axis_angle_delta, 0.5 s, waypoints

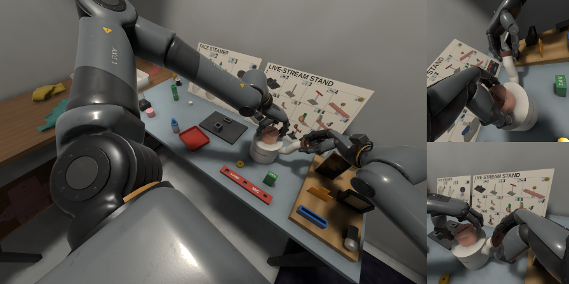R 559 35 962, -15 67 -73, 98 22 0, 26, tips 17 24 123, 25 66 125, 6 66 124, -14 61 121. L 550 155 941, 1 0 -100, -72 69 0, 72, tips 17 -3 124, 28 -91 125, 6 -91 125, -13 -40 66. Base. Head 42 50. Camera 108 52 1358, 48 43 -76, 67 -74 0

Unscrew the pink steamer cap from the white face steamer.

right position: 0.0 0.0 0.1; gripper: 1.1; thumb: 0.4 2.3 -0.6; index: -0.1 -1.8 -0.6; middle: 0.0 -0.7 -0.3; ring: 0.0 0.0 0.0
left position: 0.1 0.0 0.0; rotation: 0.02 0.00 -1.00 37.7; gripper: 7.2; thumb: 0.0 0.0 0.0; index: 0.0 0.0 0.0; middle: 0.0 -0.1 0.0; ring: 0.0 0.0 0.0
head: -0.2 -0.1
